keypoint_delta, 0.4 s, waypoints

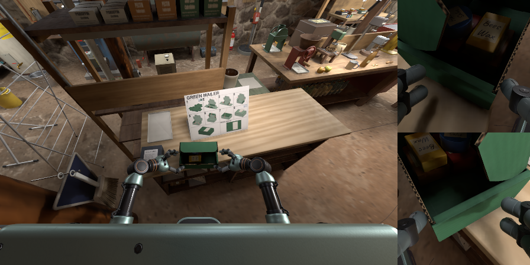R 117 698 331, -65 62 44, 48 -12 87, 74, tips 0 -46 146, 12 45 147, -12 45 147. L -115 699 327, 63 63 45, 49 13 -86, 75, tips 0 47 146, 12 -46 146, -12 -45 147. Base. Head 0 53. Camera 1619, 0 80 60, 100 0 0

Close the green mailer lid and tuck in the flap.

R499500533503500504498501496t500500500i500499499m500500500 L500500533498500503502501495t500500500i500500500m500500500 B500500500
